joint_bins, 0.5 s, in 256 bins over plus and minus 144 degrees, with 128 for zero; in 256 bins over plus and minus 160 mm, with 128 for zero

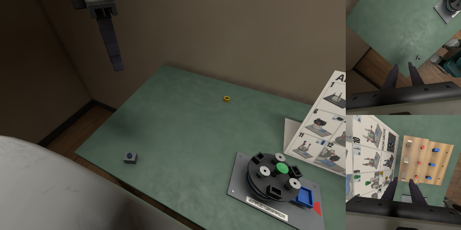R joints 115 63 -121 82 -78 83 105, 489 -451 137, 0 0 -100, -100 0 0, 41. L joints 121 63 -93 103 -70 111 6, 400 329 307, 0 0 -100, -61 -79 0, 36. Torso joints 397. Base. Camera 140 35 512, 59 29 -76, 44 -90 0

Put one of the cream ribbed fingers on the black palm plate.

121 128 127 128 127 121 128 81 128 128 128 128 128 128 128 71 128 128 128 128
